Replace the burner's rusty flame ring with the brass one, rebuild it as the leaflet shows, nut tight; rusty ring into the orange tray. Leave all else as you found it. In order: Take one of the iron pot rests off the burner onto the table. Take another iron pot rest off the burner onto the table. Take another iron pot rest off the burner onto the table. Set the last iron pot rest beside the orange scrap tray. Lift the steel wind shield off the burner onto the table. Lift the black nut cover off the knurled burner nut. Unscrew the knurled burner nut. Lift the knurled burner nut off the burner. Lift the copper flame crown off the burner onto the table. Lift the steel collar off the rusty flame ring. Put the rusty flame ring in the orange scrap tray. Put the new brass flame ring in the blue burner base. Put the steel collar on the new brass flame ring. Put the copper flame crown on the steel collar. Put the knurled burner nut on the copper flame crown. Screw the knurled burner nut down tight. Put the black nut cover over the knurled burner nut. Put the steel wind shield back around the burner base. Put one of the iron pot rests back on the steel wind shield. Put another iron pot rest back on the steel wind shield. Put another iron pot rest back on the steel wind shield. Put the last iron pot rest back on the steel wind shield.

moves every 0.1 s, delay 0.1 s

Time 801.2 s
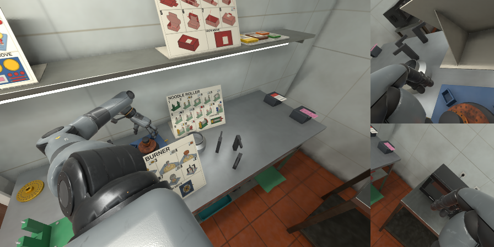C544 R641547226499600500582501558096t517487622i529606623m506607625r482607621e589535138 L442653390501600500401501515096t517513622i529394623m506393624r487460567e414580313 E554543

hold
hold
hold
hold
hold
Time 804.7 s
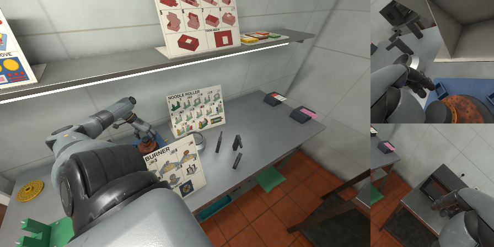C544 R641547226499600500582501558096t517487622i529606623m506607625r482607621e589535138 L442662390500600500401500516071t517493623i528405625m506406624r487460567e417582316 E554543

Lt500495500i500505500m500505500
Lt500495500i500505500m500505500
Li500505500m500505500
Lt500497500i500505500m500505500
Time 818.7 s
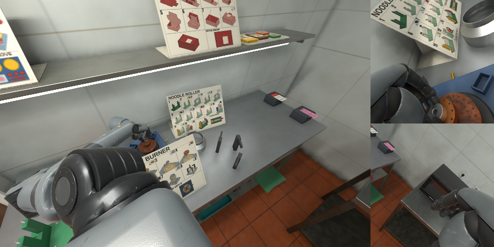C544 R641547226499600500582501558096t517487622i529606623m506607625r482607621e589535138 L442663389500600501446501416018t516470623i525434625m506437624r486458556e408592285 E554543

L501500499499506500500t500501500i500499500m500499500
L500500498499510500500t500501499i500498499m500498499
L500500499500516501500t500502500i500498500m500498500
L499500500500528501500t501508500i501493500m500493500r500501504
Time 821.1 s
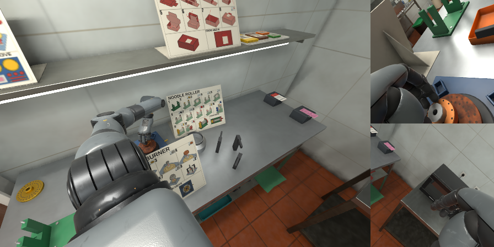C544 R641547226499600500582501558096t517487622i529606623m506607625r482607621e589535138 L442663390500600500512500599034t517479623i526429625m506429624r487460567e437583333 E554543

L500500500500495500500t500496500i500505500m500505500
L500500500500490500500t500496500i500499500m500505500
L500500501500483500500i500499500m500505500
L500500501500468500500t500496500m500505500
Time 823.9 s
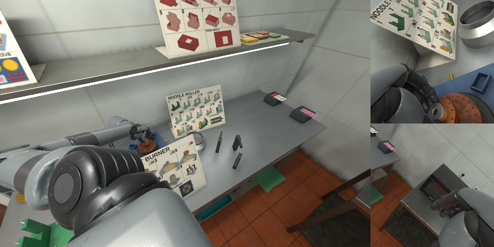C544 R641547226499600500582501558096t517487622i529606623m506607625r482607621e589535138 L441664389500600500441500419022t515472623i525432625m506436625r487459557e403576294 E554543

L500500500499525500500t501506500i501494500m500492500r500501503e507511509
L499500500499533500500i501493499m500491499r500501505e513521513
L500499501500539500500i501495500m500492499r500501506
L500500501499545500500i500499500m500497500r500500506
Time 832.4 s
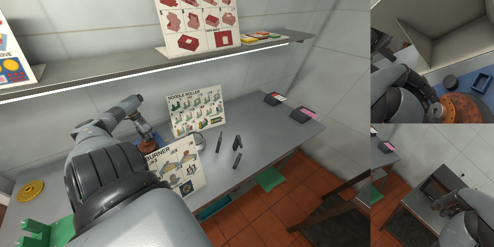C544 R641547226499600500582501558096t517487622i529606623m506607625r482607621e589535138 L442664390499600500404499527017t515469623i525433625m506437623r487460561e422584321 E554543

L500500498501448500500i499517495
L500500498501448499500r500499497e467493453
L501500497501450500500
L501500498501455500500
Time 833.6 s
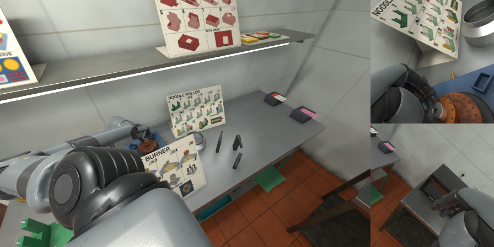C544 R641547226499600500582501558096t517487622i529606623m506607625r482607621e589535138 L441663389500600500447500415017t515469623i525433625m506437623r487458557e403580291 E554543

L503499499500502500500t505481493i499511497m500507497
L502499498500503500500t501497499i500502499m500501499
L502499498500504500500t500501500i500499500m500499500
L502499498500506501500t500501500i500499500m500499500
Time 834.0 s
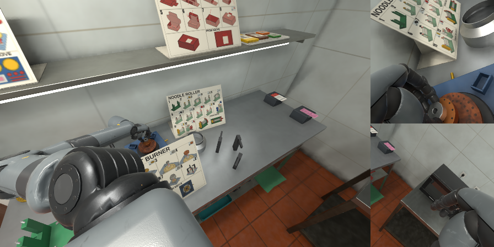C544 R641547226499600500582501558096t517487622i529606623m506607625r482607621e589535138 L441663389501600500445500417020t515470623i525431625m506436624r487458557e403579291 E554543

L502499498500511501500t500501500i500498500m500498500
L501500498500517500500t500502500i500498500m500498500
L500500500500525500500t501508500i501495500m500494500r500501503e506505512
L499500501499532501500m500493500r500501505e512517514
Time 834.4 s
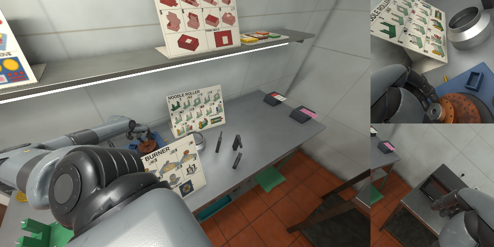C544 R641547226499600500582501558096t517487622i529606623m506607625r482607621e589535138 L441663389500600500426500433026t515473623i526428625m506432624r487458557e404578295 E554543

L500500501499537500500t502505501i500497500m500492501r500501505
L500499501499543500500t501501500i500501500m500497501r500501506
L500499502499550500500i500503500m500501501r500501505
L500500503499552500500
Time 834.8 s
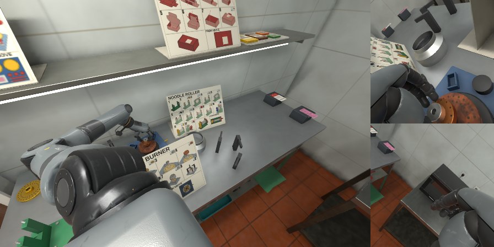C544 R641547226499600500582501558096t517487622i529606623m506607625r482607621e589535138 L441663389500600501400500492035t516478624i526427625m506426625r487460565e413584309 E554543

L500499503499552500500m500502500r500500502
L501499502499552501500e539495547
L500499502499552502500
L499498502499551502500
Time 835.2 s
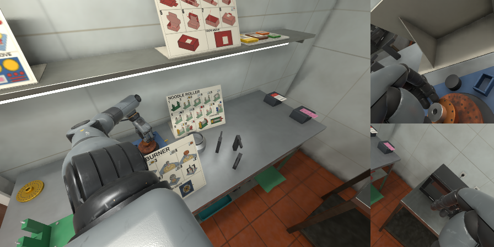C544 R641547226499600500582501558096t517487622i529606623m506607625r482607621e589535138 L442664390501600501425500566033t517478623i526429625m506428625r487460567e429584328 E554543

L500499501499551502500
L500499501500552502500
L500499500500549502500
L500499499500537502500
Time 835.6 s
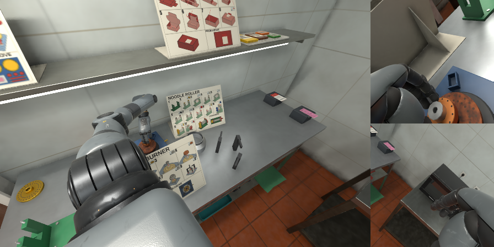C544 R641547226499600500582501558096t517487622i529606623m506607625r482607621e588535138 L442663390501600500492500600033t517478623i526428625m506428625r487460567e438584334 E554543

L500500498500522502500
L499500499500510501500
L499500500
L500500500500501500500
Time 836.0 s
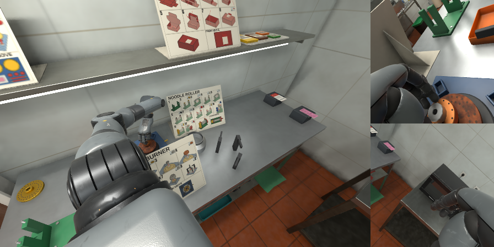C544 R641547226499600500582501558096t517487622i529606623m506607625r482607621e589535138 L442663390500600500512500599033t517478623i526428625m506428625r487460567e437583334 E554543

hold
hold
L500500500500498500500t500498500i500504500m500504500
L500501500500497500500t500496500i499506500m500506500
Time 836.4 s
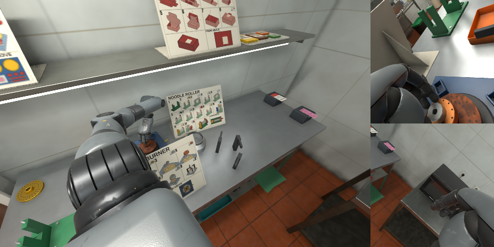C544 R641547226499600500582501558096t517487622i529606623m506607625r482607621e589535138 L442663390500600500512500599032t517478623i526429625m506429625r487460567e437583334 E554543

L500501500500497500500i499506500
L500500500500495500500t500496501i500501500m500506500
L500500500500490500500t500496500m500506499
L500500501500483500500t500496500m500500499
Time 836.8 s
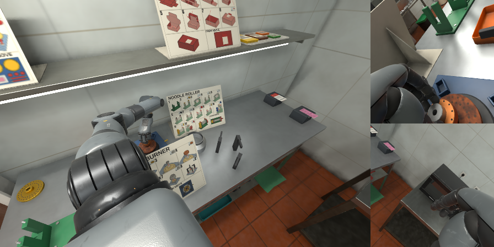C544 R641547226499600500582501558096t517487622i529606623m506607625r482607621e589535138 L442663390500600500502500600024t517473624i525432625m506435625r487460567e438584334 E554543

L500501501500469500500
L499501500501455500500t501488497i499509498m500507498r500500499e490498496
L498500499501449500500t503477492i499516495m500513495r500500497
L498499499500449500500t505468486i498519494m500517493
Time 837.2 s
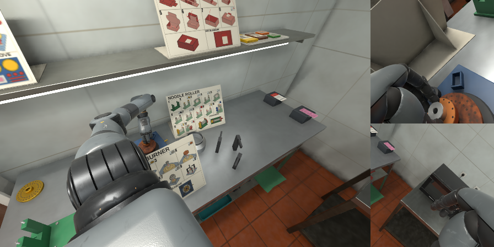C544 R641547226499600500582501558096t517487622i529606623m506607625r482607621e588535138 L442664390499600500437499577018t515470623i525433625m506438624r487460565e433583331 E554543

L498499499500449499500r500500497
L498499498501448500500m500514494r500500497
L499499497501448500500t506469487r500500497
L499499497501448500500r500500497e462494455
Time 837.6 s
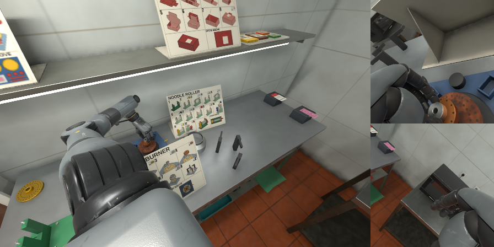C544 R641547226499600500582501558096t517487622i529606623m506607625r482607621e589535138 L442664390499600500400499509017t515469623i525434625m506438624r487460561e418583316 E554543

L500499497501448500500
L500499497501450500500r500499497
L501499497501456500500e478484468
L501500497501462500500
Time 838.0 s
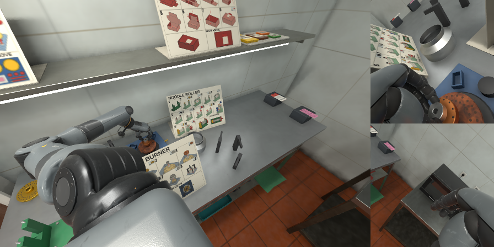C544 R641547226499600500582501558096t517487622i529606623m506607625r482607621e589535138 L441664390499600499415499447017t515469623i525434625m506438624r487459558e406578300 E554543

L502500497501467500500t507469487r500499498e489491479
L503500497501473500500e495507477
L503499497501480499500e500517479
L503499498501490500500
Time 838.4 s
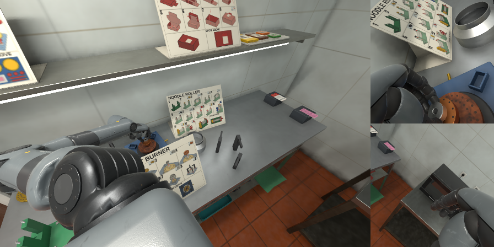C544 R641547226499600500582501558096t517487622i529606623m506607625r482607621e589535138 L441663389500600500445500417017t515469623i525434625m506438624r487458557e403579291 E554543

hold
L503499498500500500500
hold
Lt506476491i499514496m500511495r500499500
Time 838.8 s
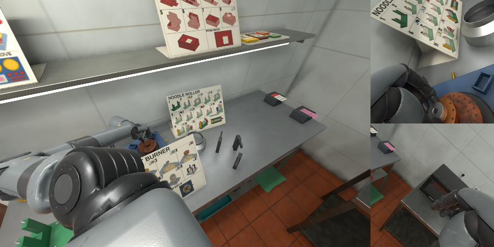C544 R641547226499600500582501558096t517487622i529606623m506607625r482607621e589535138 L441663389500600500447500415017t515469623i525434625m506438624r487458557e404580290 E554543

L503498497500502500500t502492498i500505499m500504499
L502498497500503500500t500501500i500499500m500499500r500501500
L502498497500504501500t500501500i500499500m500499500r500501500
L502498497500506501500t500502500i500498500m500498500
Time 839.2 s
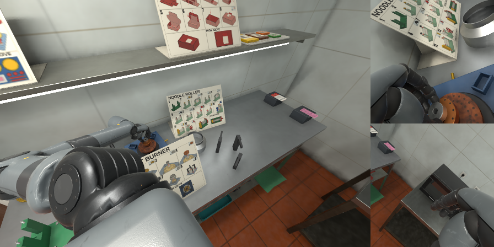C544 R641547226499600500582501558096t517487622i529606623m506607625r482607621e589535138 L441663389500600500444500417022t515471623i525431625m506436625r487458557e403579291 E554543

L502499497500511500500t500502500i500498500
L500500498500517500500t500506499i500495499m500495499r500500502
L499501500499526501500t501506500i500495500m500493499r500501505e506504514
L499500501499533501500m500493499r500501507e513520515
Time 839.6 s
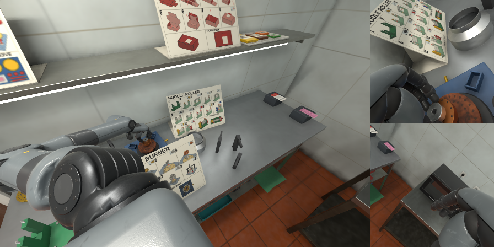C544 R641547226499600500582501558096t517487622i529606623m506607625r482607621e589535138 L441663389499600500425499434031t515476623i526427625m506431624r487459558e404578296 E554543

L501499502499538500500i500499500r500501506
L501500501499545499500t501501501i500502500m500500501r500500505
L500500502499550500500
L500500503499552500500t501500500i500502500r500500502
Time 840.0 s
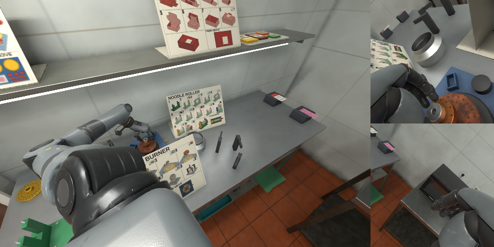C544 R641547226499600500582501558096t517487622i529606623m506607625r482607621e589535138 L441663390500600501400500494035t516478624i526427625m506428625r487460565e413585309 E554543

L501499503499552500500m500501500
L501499502499552501500r500500501e539495547
L500499501499552502500
L500498501499552502500
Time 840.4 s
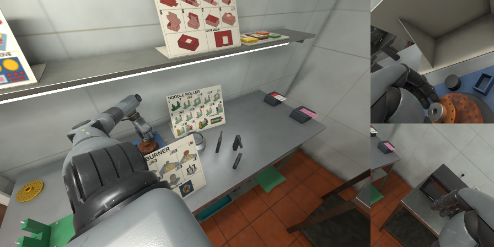C544 R641547226499600500582501558096t517487622i529606623m506607625r482607621e589535138 L442663390501600501433500574034t517478623i526428625m506428625r487460567e429584328 E554543

L501499501499552502500
L501499501500552502500
L500499500500548502500
L500500498499535502500
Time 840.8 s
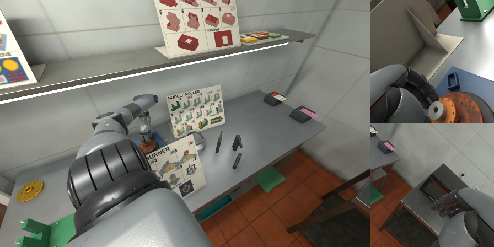C544 R641547226499600500582501558096t517487622i529606623m506607625r482607621e588535138 L442663390501600501493500600034t517478623i526428625m506428625r487459567e438584334 E554543

L500500497499521501500
L499500499500509501500
hold
hold
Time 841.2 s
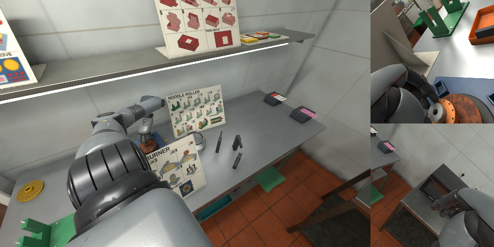C544 R641547226499600500582501558096t517487622i529606623m506607625r482607621e589535138 L442663390500600500513500599034t517478623i526428625m506428625r487459567e438584334 E554543

hold
L500500500500499500500t500497500i500504500m500505500
L499501500500498500500t500496500i499506500m500506500
L499501500500496500500t500496500
L500500500501495500500t500496501i500501500m500506500
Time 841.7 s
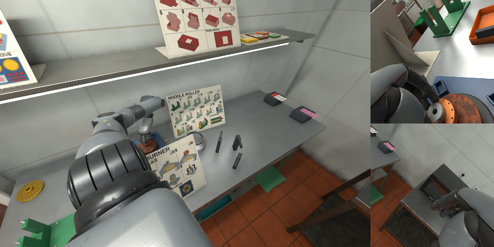C544 R641547226499600500582501558096t517487622i529606623m506607625r482607621e589535138 L442663390500600500510500599027t517476623i525431625m506433625r487459567e438584334 E554543

L500500500501490500500t500496500m500506499
L500500501500483500500t500496500m500501499
L499500501500469500500t500494499m500500499
L499500500500455500500t501489497i499508498m500507497r500500499e492498496
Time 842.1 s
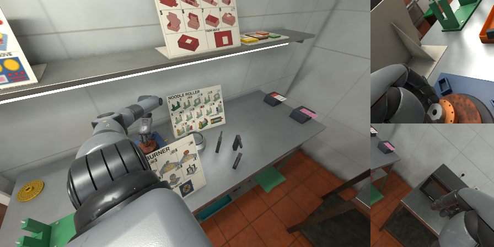C544 R641547226499600500582501558096t517487622i529606623m506607625r482607621e589535138 L442663390500600500488500599023t517472624i525431625m506435625r487459567e438584334 E554543

L498500499500450500500t503478492i499514496m500514495r500500497
L497500499501448500500t505468487i498519494m500518493
L498500498501448499500r500500497
L498500498501448499500r500500497
